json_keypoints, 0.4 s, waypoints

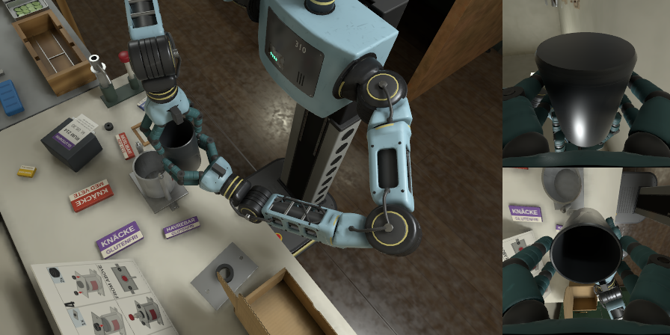R 448 7 1172, -3 1 -100, -100 -2 3, 78, tips 19 -47 131, 19 47 131, -19 47 131, -19 -48 131. L 445 10 1100, 35 -92 17, 94 35 -2, 81, tips 19 48 131, 19 -49 131, -19 -50 131, -19 49 131. Base. Camera 611 480 1839, -32 -39 -86, -81 59 3
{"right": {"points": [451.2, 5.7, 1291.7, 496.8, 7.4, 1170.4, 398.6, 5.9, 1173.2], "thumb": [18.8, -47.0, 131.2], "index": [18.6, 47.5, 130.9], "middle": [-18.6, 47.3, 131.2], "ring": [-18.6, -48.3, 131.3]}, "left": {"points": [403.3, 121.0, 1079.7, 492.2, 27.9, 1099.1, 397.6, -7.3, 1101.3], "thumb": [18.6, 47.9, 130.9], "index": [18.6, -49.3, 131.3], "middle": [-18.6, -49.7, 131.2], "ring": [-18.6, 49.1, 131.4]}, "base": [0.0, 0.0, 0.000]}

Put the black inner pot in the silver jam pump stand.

{"right": {"points": [451.3, 5.7, 1291.8, 487.6, 7.2, 1170.7, 408.2, 6.0, 1173.0], "thumb": [18.8, -34.7, 131.1], "index": [18.6, 29.7, 131.0], "middle": [-18.6, 28.9, 130.8], "ring": [-18.6, -30.6, 131.1]}, "left": {"points": [403.0, 121.0, 1080.0, 495.1, 29.1, 1099.4, 394.1, -8.5, 1101.6], "thumb": [18.6, 52.7, 131.1], "index": [18.6, -53.9, 131.3], "middle": [-18.6, -54.2, 131.2], "ring": [-18.6, 53.8, 131.4]}}
